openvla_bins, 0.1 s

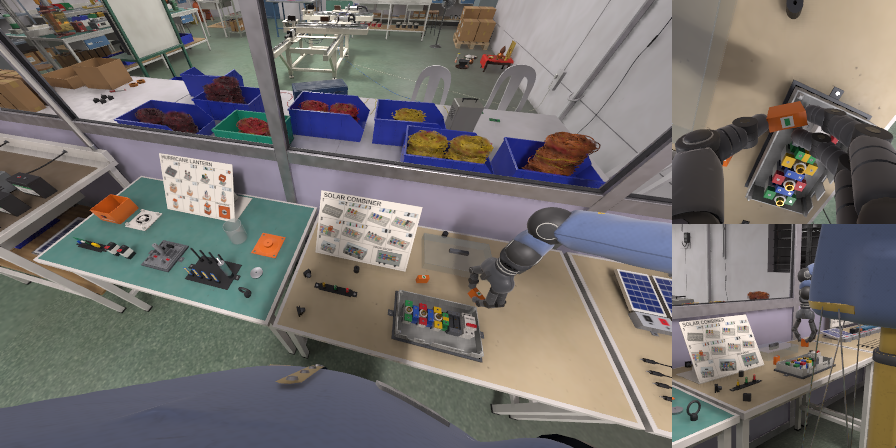R 505 245 801, 1 65 76, 11 75 -65, 32, tips 0 -28 176, 15 32 178, -15 21 176. Base. Camera 907, -1 -64 -77

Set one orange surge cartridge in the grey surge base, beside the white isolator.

120 130 117 128 145 149 29 128 128 128 128 128 128 128 128 128 128 128 128
